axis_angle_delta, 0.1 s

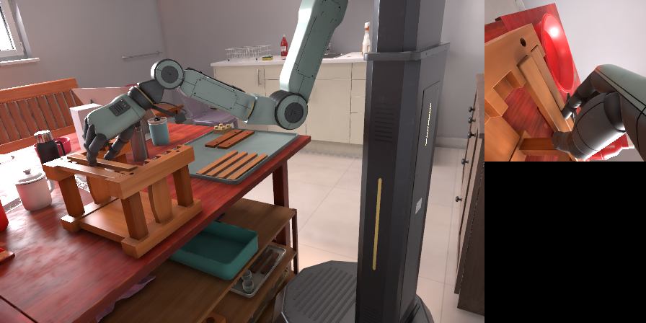R 384 588 208, 55 23 -80, -19 97 14, 12, tips 18 34 148, 21 77 150, 8 53 79, -13 50 70. Base. Camera -407 902 469, 65 -66 -36, -73 -68 -9

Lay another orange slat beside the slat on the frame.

position: 0.0 0.0 0.0; gripper: 1.5; thumb: 0.0 -0.2 0.0; index: 0.0 0.3 0.0; middle: 0.0 0.0 0.0; ring: 0.0 0.0 0.0
base: 0.0 0.0 0.0
